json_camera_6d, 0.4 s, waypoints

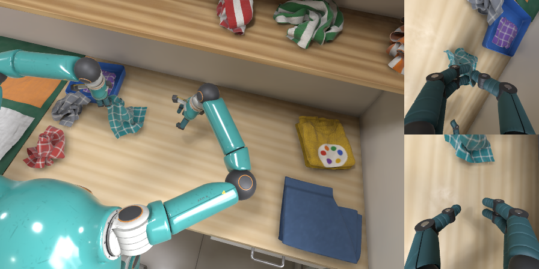R -84 -64 1101, -44 28 85, 20 -90 39, 39, tips 0 -29 146, 12 27 147, -12 27 147. L -352 -139 1031, -11 19 98, -11 -98 18, 0, tips 0 7 142, 12 -9 144, -12 -10 145. Base. Camera 1842, 6 -53 -84
{"right": {"position": [-0.084, -0.064, 1.101], "rotation": [-0.873, -0.347, -0.341, 0.202, -0.896, 0.395], "gripper": 0.039, "thumb": [0.000, -0.029, 0.146], "index": [0.012, 0.027, 0.147], "middle": [-0.012, 0.027, 0.147]}, "left": {"position": [-0.352, -0.139, 1.031], "rotation": [-0.987, 0.091, -0.130, -0.114, -0.977, 0.178], "gripper": 0.000, "thumb": [0.000, 0.007, 0.142], "index": [0.012, -0.009, 0.144], "middle": [-0.012, -0.010, 0.145]}, "base": [0.000, 0.000, 0.000]}

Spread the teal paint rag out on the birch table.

{"right": {"position": [-0.084, -0.064, 1.100], "rotation": [-0.874, -0.347, -0.341, 0.203, -0.896, 0.394], "gripper": 0.039, "thumb": [0.000, -0.029, 0.146], "index": [0.012, 0.027, 0.147], "middle": [-0.012, 0.027, 0.147]}, "left": {"position": [-0.362, -0.169, 0.978], "rotation": [-0.997, -0.025, -0.070, 0.020, -0.998, 0.063], "gripper": 0.000, "thumb": [0.000, -0.013, 0.129], "index": [0.012, 0.009, 0.135], "middle": [-0.012, 0.009, 0.136]}, "base": [0.000, 0.000, 0.000]}
